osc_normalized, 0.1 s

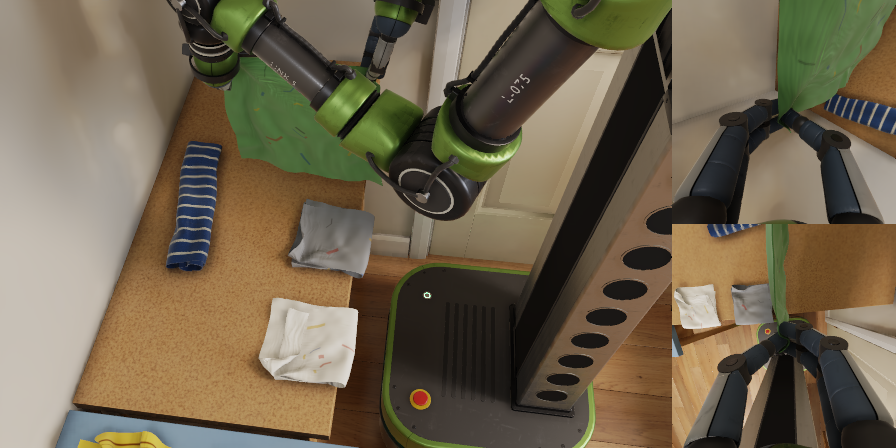R 293 -68 1044, 26 4 -97, -1 -100 -4, 0, tips 0 -5 146, 12 3 147, -12 3 147. L 510 -66 1046, 13 -70 -70, 1 71 -70, 0, tips 0 4 145, 12 -4 147, -12 -5 147. Base. Camera 229 659 1697, 10 -56 -82, -99 -14 -3

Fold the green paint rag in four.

[0.002, -0.018, -0.048, -0.014, 0.001, 0.002, 1.00, 0.000, 0.000, 0.000, 0.000, 0.000, 0.000, 0.000, 0.000, 0.000, 0.001, -0.020, -0.051, 0.000, 0.000, 0.000, 1.00, 0.000, 0.000, 0.000, 0.000, 0.000, 0.000, 0.000, 0.000, 0.000, 0.000, 0.000, 0.000]
